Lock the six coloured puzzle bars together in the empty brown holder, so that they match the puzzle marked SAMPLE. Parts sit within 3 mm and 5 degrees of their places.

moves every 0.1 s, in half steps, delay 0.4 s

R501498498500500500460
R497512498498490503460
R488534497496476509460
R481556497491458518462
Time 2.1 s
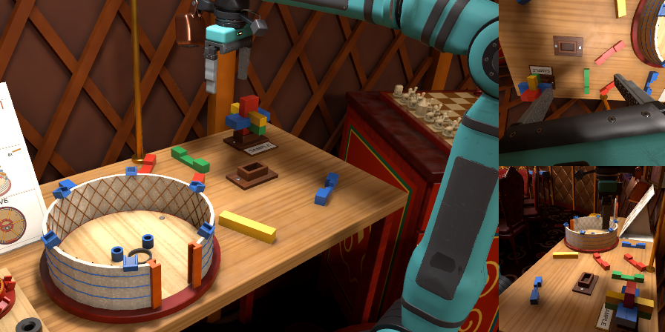C528 R495596516500600500446500416110

R474568495488440526500
R475570494485430531500
R477568492486422534500
R478562490486420534500
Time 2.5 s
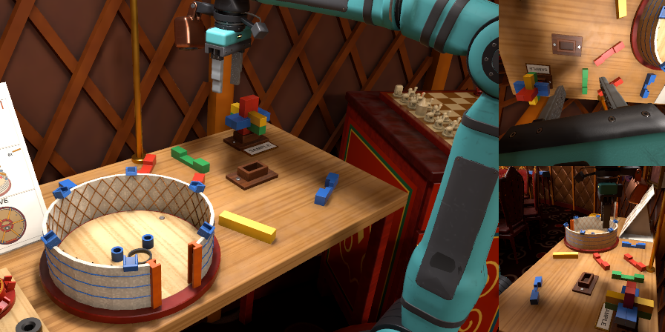C528 R494598516498600499451498413052

R478558490485420535500
R480554490483420534500
R481554488483420534500
R484552488483418534500
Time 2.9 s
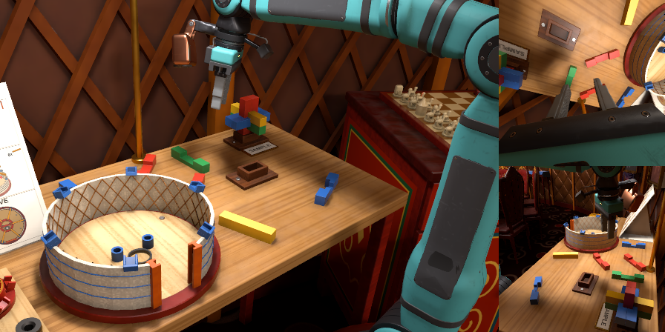C528 R490609515486598488486486402042

R485552486483418534500
R487552487483418534500
R487552487485420535500
R488554485483420534500
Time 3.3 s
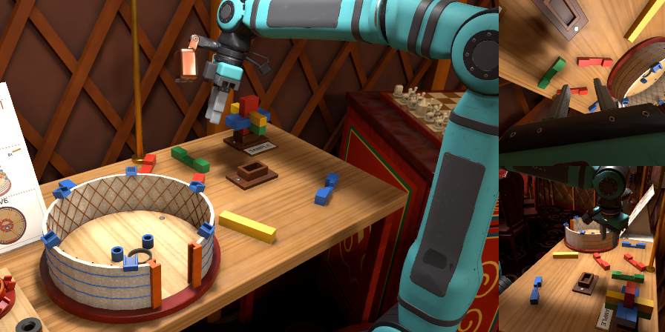C528 R487618514477593472530480407042

R489556484484420532500
R490560482484420532500
R491562480484422532500
R492564476486428529500
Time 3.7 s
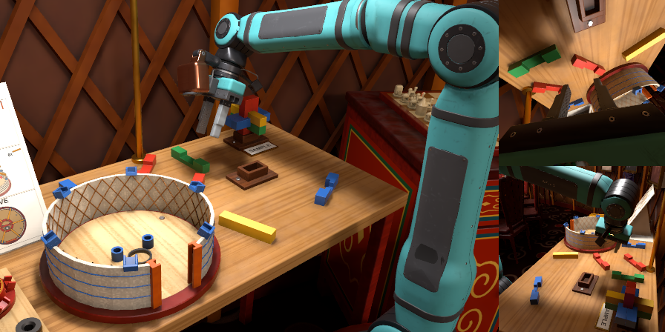C528 R484626512477586455569482430042

R494566472487440525500
R495554475491456518500
R497534482
hold
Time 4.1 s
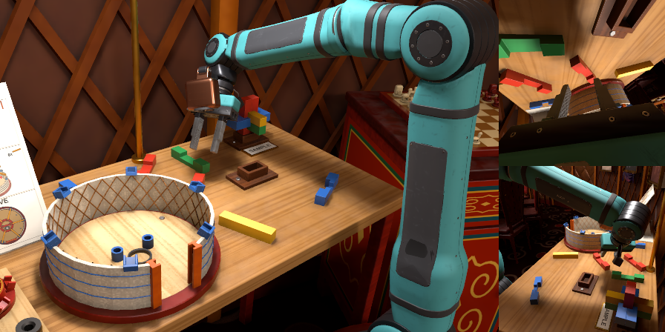C528 R483635510484578440593492465042

hold
R502500497500498500500
hold
hold
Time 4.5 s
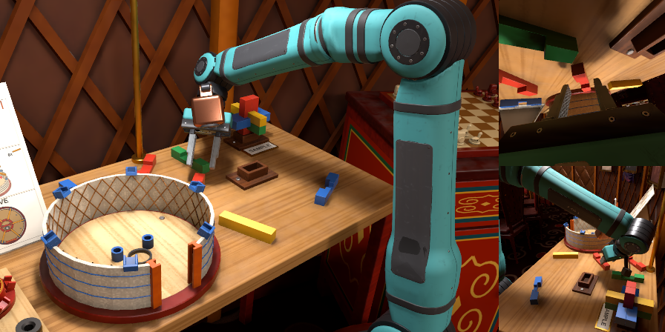C528 R482643507492574433599500488042

R501498498
hold
hold
R501496498
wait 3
R502500497
R500510493
R497520486
R495530482
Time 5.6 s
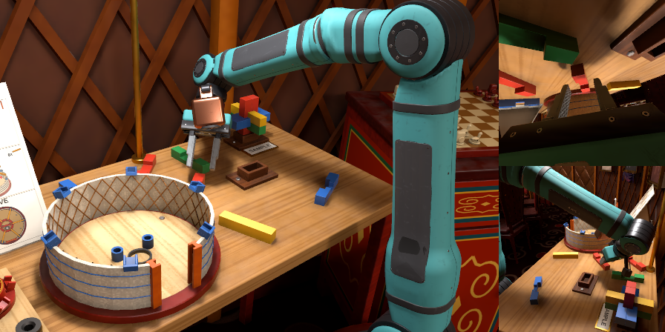C528 R482643506493574433599500489042

R496534481502500501500
R499532480
R500526481
R500518486
hold
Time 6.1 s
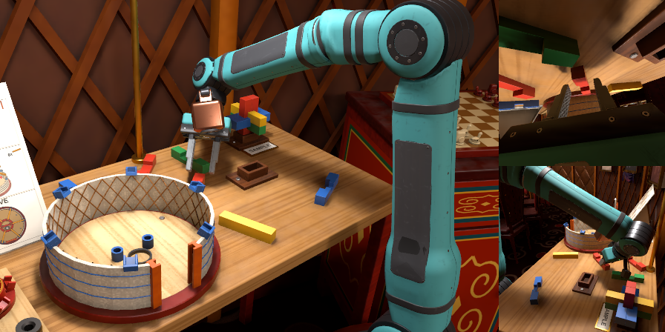C528 R482646505493574433599500489042

hold
R501500498500500500460
R501498498500500500460
R501498498500500500468
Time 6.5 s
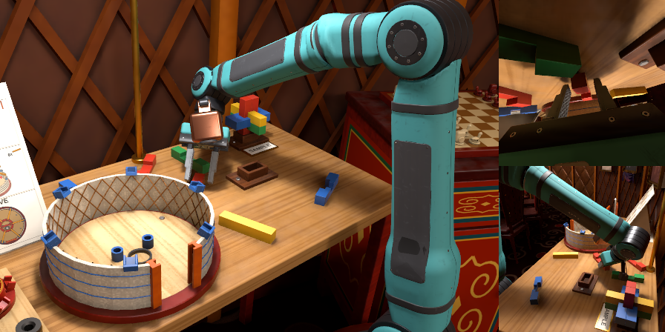C528 R481650502492574433599500489042

hold
hold
hold
R501474498503500499500
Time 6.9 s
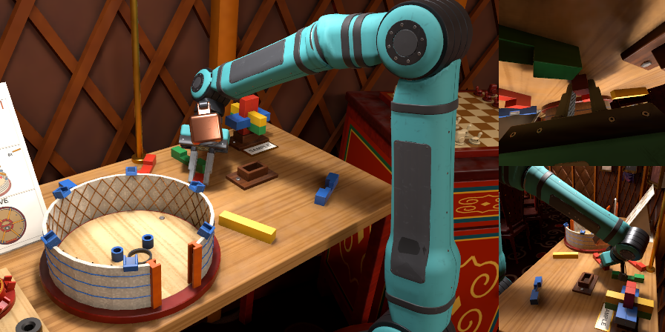C528 R481651502492574433599500489023

R503448499507502497500
R507416504520508491500
R512400508534516484500
R516390512551522476500
R519388515562526471500
R520390517568530468500
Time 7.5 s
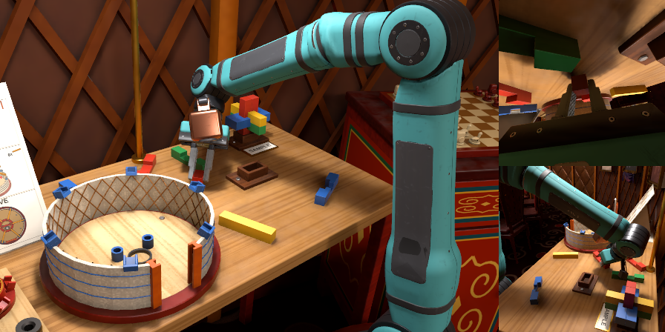C528 R481647502493575435599500488023

R523394520570532469500
R529398521571532467500
R535402523573532468500
R546406525573530468500
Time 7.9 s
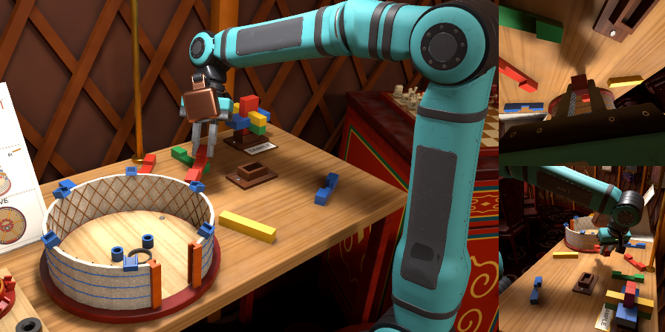C528 R483632504497590456597492477023

R558414528572530465500
R578432531572530465500
R593450533572532465500
R606474535572532465500
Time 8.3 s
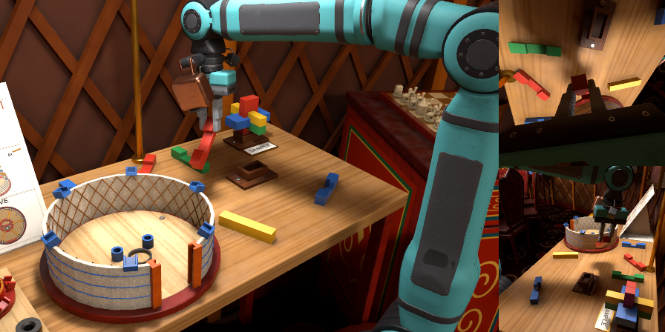C528 R488617507509599490590487457023

R610494535571530467500
R601524531565528468500
R582550524559524471500
R556568517546520477500
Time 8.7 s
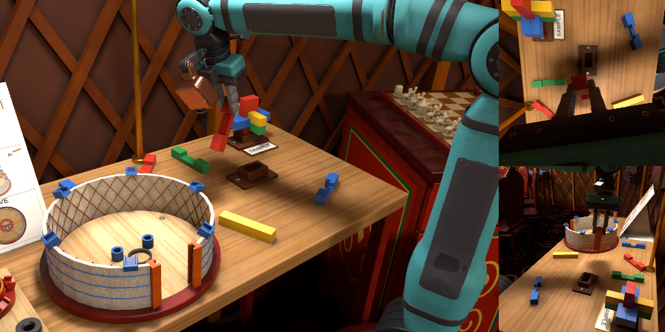C528 R498607512527593523579492440023

R534574510532514483500
R518558505518508490500
hold
hold
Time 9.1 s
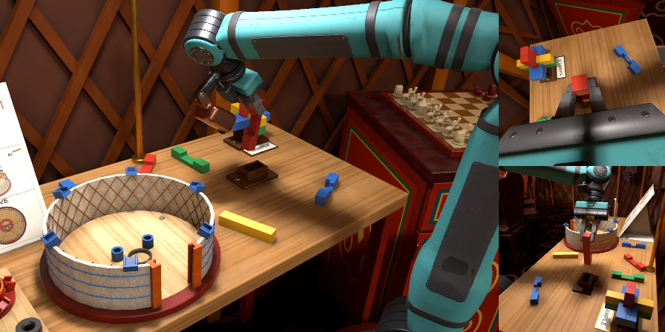C528 R513610517546576547569503427023

hold
hold
hold
R501506498
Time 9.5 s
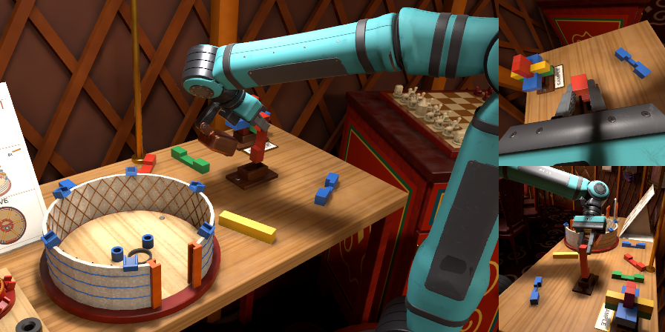C528 R516619518553567552566507425023

R501512498
R499518497
R501516498
R502514497
R503512499498500499500
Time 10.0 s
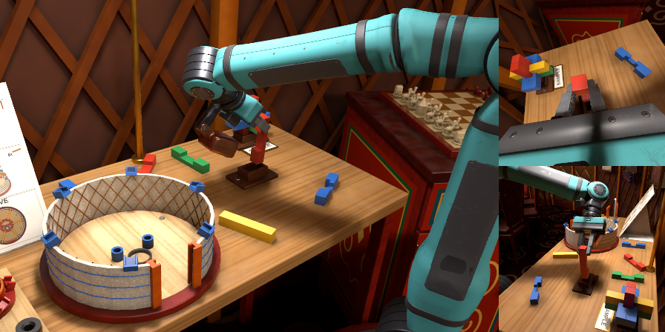C528 R516620518553567552566507425023

R501512503495500497500
R498516506493500493500
R497520508491500492500
R498522506493500493500
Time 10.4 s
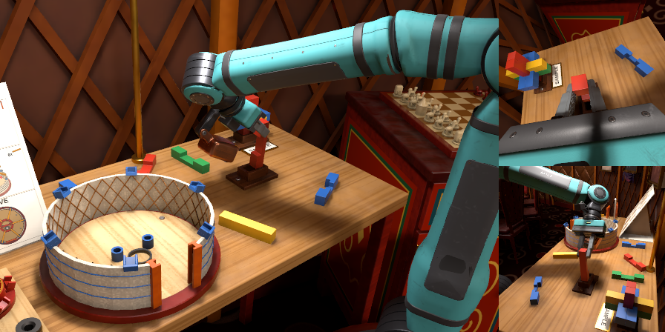C528 R516622518553567552565507425023

R500520504
R502514501
hold
R501504498
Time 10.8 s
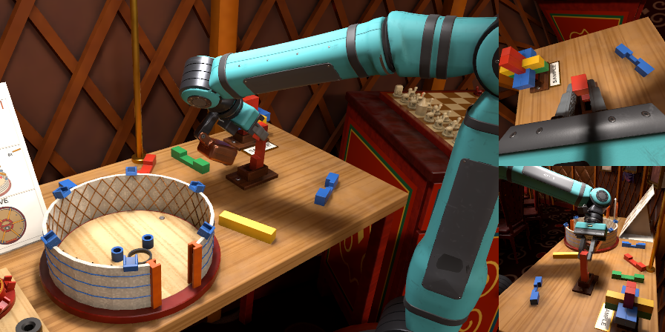C528 R515625519555567550566502425023

hold
hold
R502500501500500500516
hold
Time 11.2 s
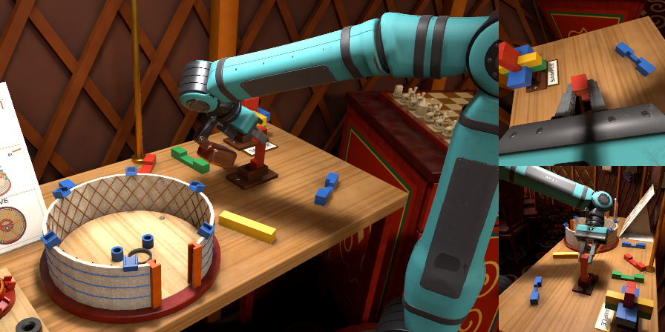C528 R515627519556567549566500425023

R503500499
R501498498
R495490492
R483476482
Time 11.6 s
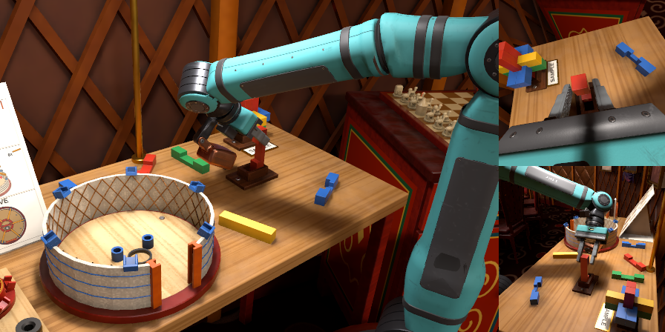C528 R515628519556567549566500425039

R458464473496498502503
R426458464492492505500
R391470466483480508500
R358494473473464513500
R340516483462452518500
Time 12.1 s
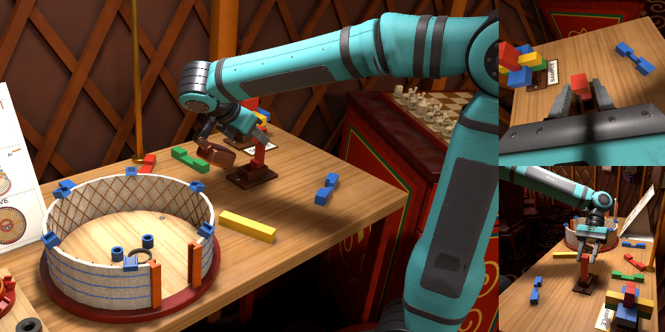C528 R515627518556567549566500425039

R331532489457442522500
R331540494453436525500
R332546495451434528500
R337554495451434528500
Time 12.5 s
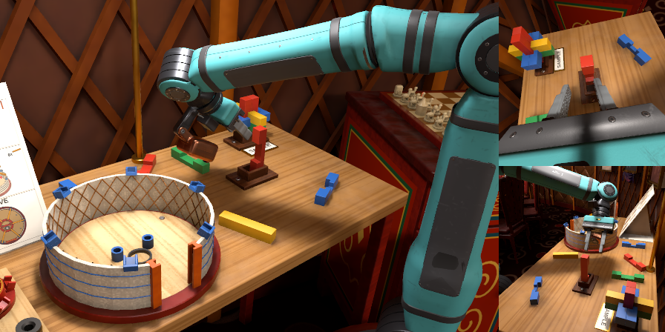C528 R501622514550572548571498430042

R342562498452438526500
R361572501460446522500
R391580506469458518500
R429572507480472513500
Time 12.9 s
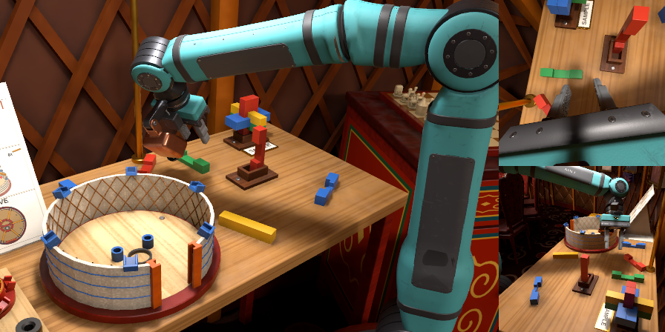C528 R476628512527587542589493456042

R461550506487484509500
hold
hold
hold
